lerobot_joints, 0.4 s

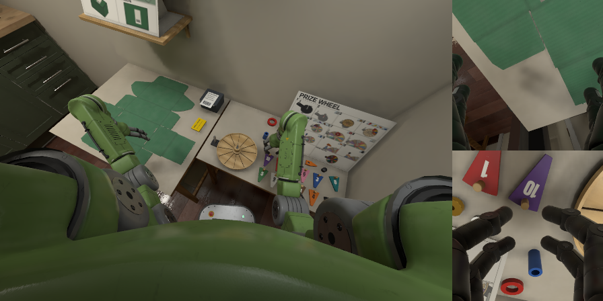R joints 3 -16 43 85 128 139 31, 454 -210 85, 6 1 -100, -6 100 1, 29, tips 19 -22 147, 18 22 146, -18 22 146, -18 -22 147. L joints 42 -12 70 52 125 142 -148, 399 485 146, 0 0 -100, 64 -77 0, 126, tips 18 74 147, 18 -74 147, -18 -74 147, -18 74 147. Torso joints 724. Base. Camera 94 6 789, 43 3 -90, 8 -100 0
{"right_j1.pos": 2.7, "right_j2.pos": -16.5, "right_j3.pos": 43.1, "right_j4.pos": 85.4, "right_j5.pos": 127.9, "right_j6.pos": 138.9, "right_j7.pos": 31.1, "right_grip.pos": 23, "right_thumb_x.pos": 18.8, "right_thumb_y.pos": -22.2, "right_thumb_z.pos": 146.5, "right_index_x.pos": 18.4, "right_index_y.pos": 22.4, "right_index_z.pos": 146.3, "right_middle_x.pos": -18.4, "right_middle_y.pos": 22.3, "right_middle_z.pos": 146.3, "right_ring_x.pos": -18.4, "right_ring_y.pos": -22.4, "right_ring_z.pos": 146.7, "left_j1.pos": 42.2, "left_j2.pos": -11.5, "left_j3.pos": 69.9, "left_j4.pos": 51.6, "left_j5.pos": 124.8, "left_j6.pos": 142.0, "left_j7.pos": -147.6, "left_grip.pos": 100, "left_thumb_x.pos": 18.4, "left_thumb_y.pos": 74.0, "left_thumb_z.pos": 146.6, "left_index_x.pos": 18.4, "left_index_y.pos": -74.1, "left_index_z.pos": 146.5, "left_middle_x.pos": -18.4, "left_middle_y.pos": -74.1, "left_middle_z.pos": 146.5, "left_ring_x.pos": -18.4, "left_ring_y.pos": 74.1, "left_ring_z.pos": 146.5, "t1.pos": 724.1, "forward.pos": 0.0, "left.pos": 0.0, "turn_left.pos": 0.0}

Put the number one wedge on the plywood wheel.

{"right_j1.pos": 11.9, "right_j2.pos": -13.7, "right_j3.pos": 40.6, "right_j4.pos": 79.6, "right_j5.pos": 129.2, "right_j6.pos": 135.5, "right_j7.pos": 22.7, "right_grip.pos": 23, "right_thumb_x.pos": 18.8, "right_thumb_y.pos": -22.2, "right_thumb_z.pos": 146.5, "right_index_x.pos": 18.4, "right_index_y.pos": 22.4, "right_index_z.pos": 146.3, "right_middle_x.pos": -18.4, "right_middle_y.pos": 21.7, "right_middle_z.pos": 146.7, "right_ring_x.pos": -18.4, "right_ring_y.pos": -22.7, "right_ring_z.pos": 145.9, "left_j1.pos": 42.2, "left_j2.pos": -11.5, "left_j3.pos": 69.9, "left_j4.pos": 51.6, "left_j5.pos": 124.7, "left_j6.pos": 141.9, "left_j7.pos": -147.6, "left_grip.pos": 100, "left_thumb_x.pos": 18.4, "left_thumb_y.pos": 74.0, "left_thumb_z.pos": 146.6, "left_index_x.pos": 18.4, "left_index_y.pos": -74.1, "left_index_z.pos": 146.5, "left_middle_x.pos": -18.4, "left_middle_y.pos": -74.1, "left_middle_z.pos": 146.5, "left_ring_x.pos": -18.4, "left_ring_y.pos": 74.1, "left_ring_z.pos": 146.5, "t1.pos": 724.1, "forward.pos": 0.0, "left.pos": 0.1, "turn_left.pos": 0.0}
